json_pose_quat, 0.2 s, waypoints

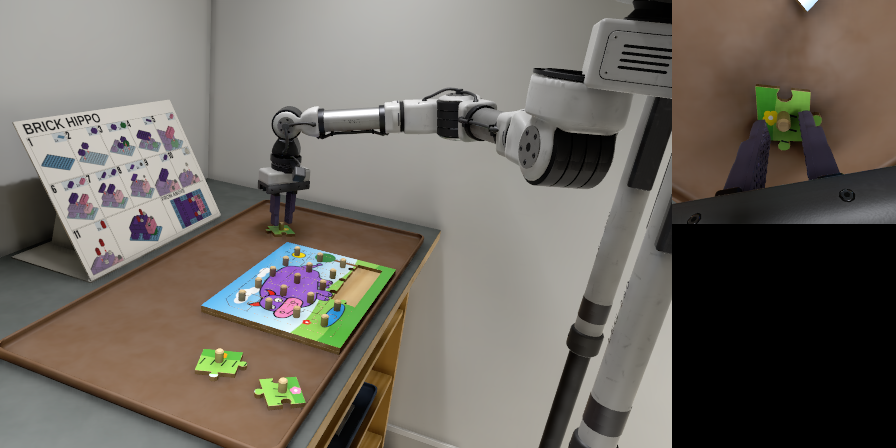R 789 -223 40, 0 0 -100, 50 87 0, 27. Base. Camera 273 839 482, 32 -88 -35, -92 -37 10
{"arm": {"position": [0.789, -0.223, 0.040], "rotation": [0.002, 0.259, 0.966, -0.002], "gripper": 0.027}, "base": [0.000, 0.000, 0.000]}

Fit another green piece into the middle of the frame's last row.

{"arm": {"position": [0.789, -0.223, 0.029]}, "base": [-0.001, 0.000, 0.000]}
